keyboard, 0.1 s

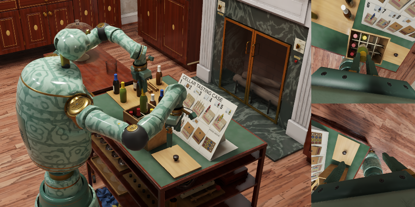R 78 1032 1451, 0 100 0, -34 0 -94, 110. L -60 1013 1831, 10 99 8, 63 0 -78, 18. Base. Camera 2072, 0 51 86, 100 0 0

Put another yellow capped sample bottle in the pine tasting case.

L> f6 x18
